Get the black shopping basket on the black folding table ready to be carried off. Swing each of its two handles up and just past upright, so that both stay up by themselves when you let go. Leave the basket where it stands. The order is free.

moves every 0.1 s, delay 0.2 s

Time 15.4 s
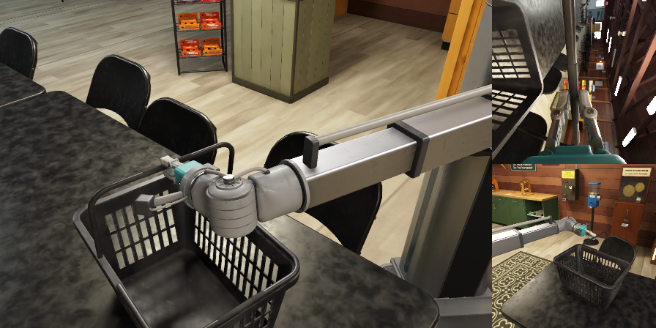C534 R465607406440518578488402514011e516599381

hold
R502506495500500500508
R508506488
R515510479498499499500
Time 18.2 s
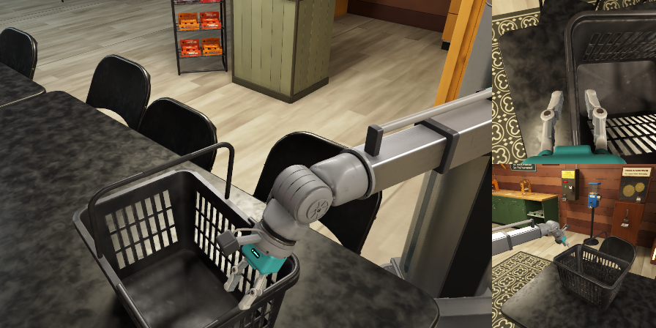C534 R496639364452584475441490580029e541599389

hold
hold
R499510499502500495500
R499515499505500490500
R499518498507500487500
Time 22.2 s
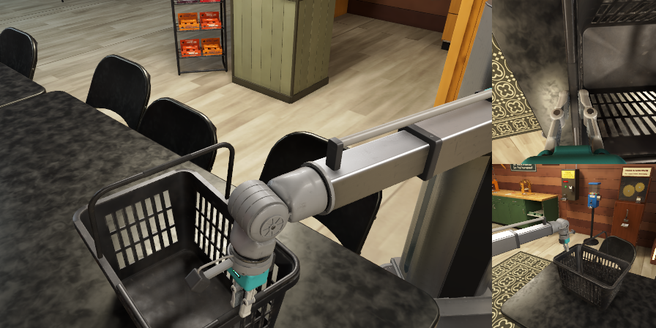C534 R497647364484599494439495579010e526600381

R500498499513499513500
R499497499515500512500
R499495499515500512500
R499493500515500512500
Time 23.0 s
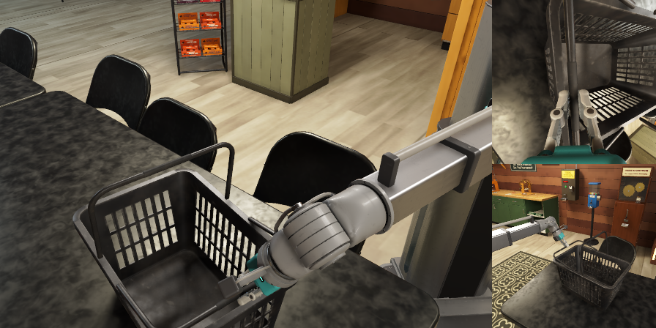C534 R497639365449583522448450569011e543600369

R493484507515500511500
R491483510515500511500
R489482512514500511500
R487480515514500512497
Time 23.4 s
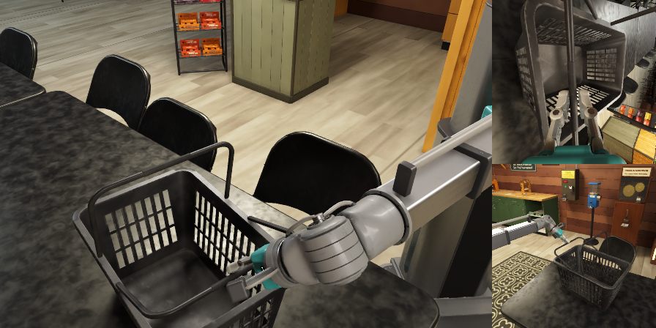C534 R496630367435564540459425552014e546600364

R485479518515500512495
R482479521514500511500
R480481524513500510500
R479484526512500509497
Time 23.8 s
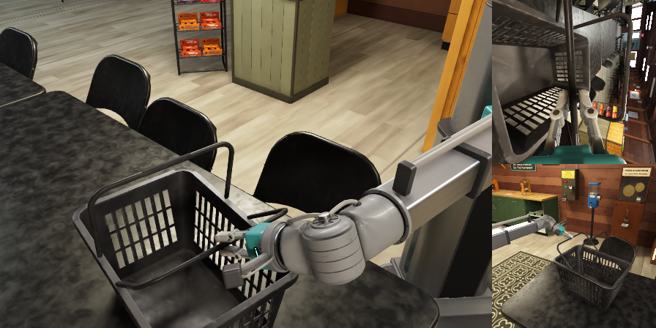C534 R490619374426542552473410535009e546600365

R477487528510500507500
R476492530507500505504
R475496531504501503500
R475501531502501501500
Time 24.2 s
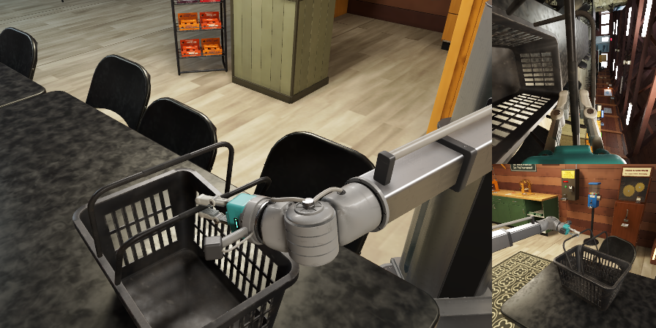C534 R483611384421524557485403520010e540600372

R476505530
R481508524
R486509517499500499500
R492509508
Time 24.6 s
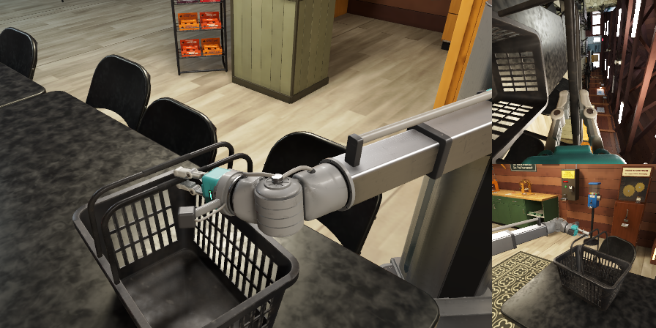C534 R471607399421517558489402514010e531600384

R497508502
hold
hold
R499506499500500500500
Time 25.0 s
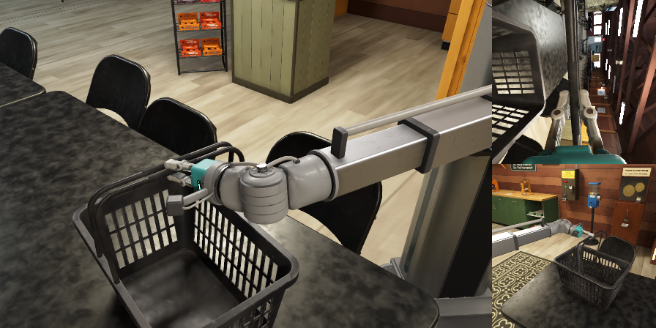C534 R467607404421518558489402515010e527600388

hold
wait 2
R500506498500500500511
hold
hold
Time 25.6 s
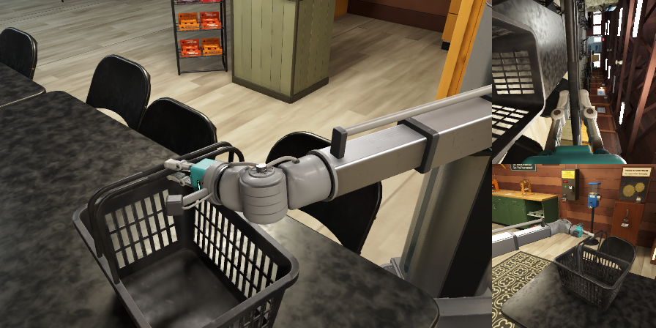C534 R467607404421518558489402514010e527600388

hold
R499506498500500500540
R503507493
R510507485500500499500
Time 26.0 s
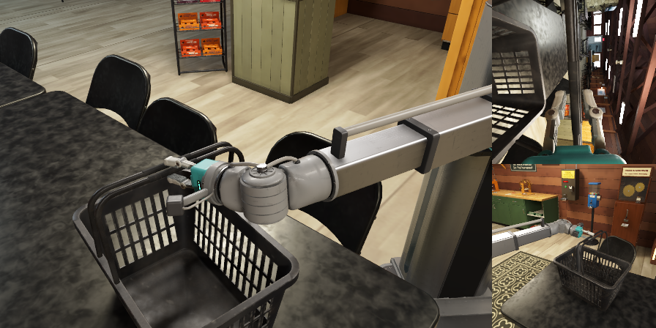C534 R467607404421518558489402515021e528600388

R519506474
R526505465
R530506459
R530506458
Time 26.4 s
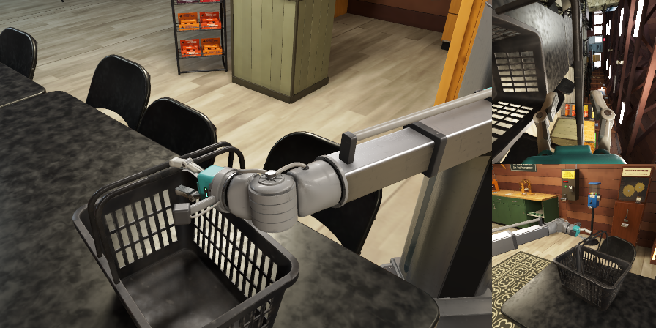C534 R472608398421519558488402515046e532600383

R526506464
R520506472
R511506483
hold
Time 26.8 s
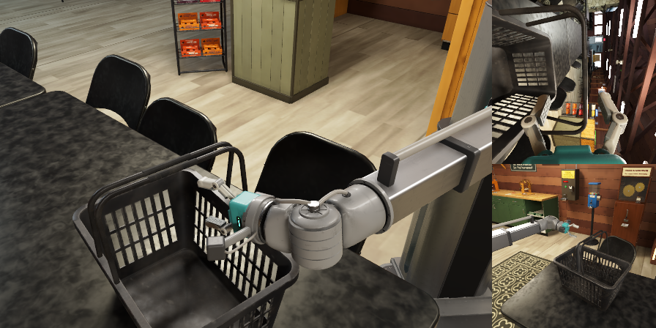C534 R485608381421519558488402515060e543600368

hold
R499506499
hold
hold
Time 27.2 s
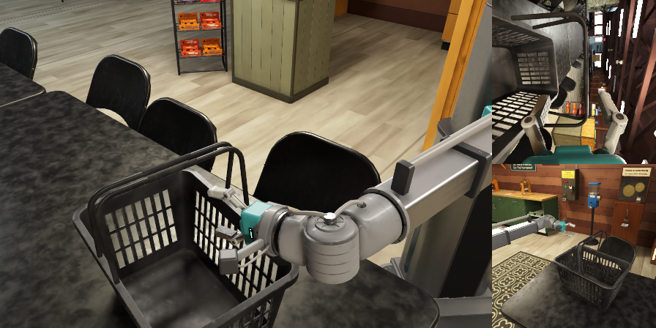C534 R488608377421519558488402515060e546600365

hold
hold
hold
hold
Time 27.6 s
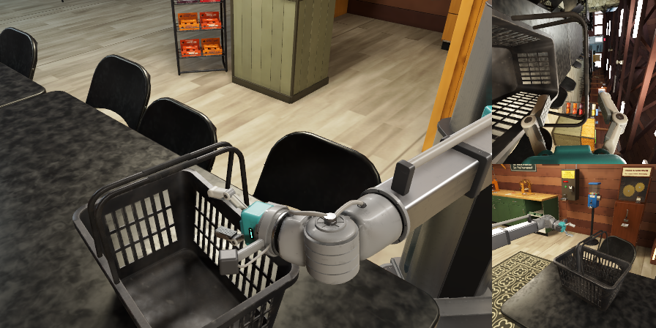C534 R488608377421519558488402515060e546600364

hold
hold
hold
hold
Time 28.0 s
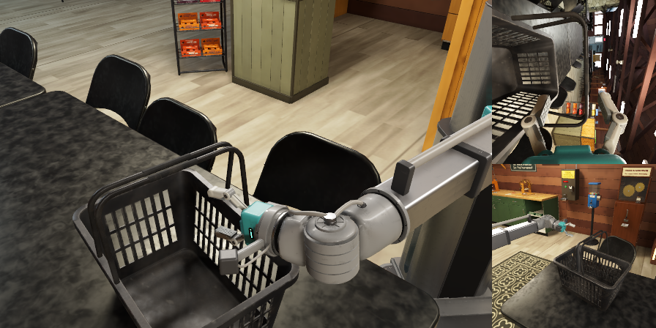C534 R488608377421519558488402515060e546600365

done
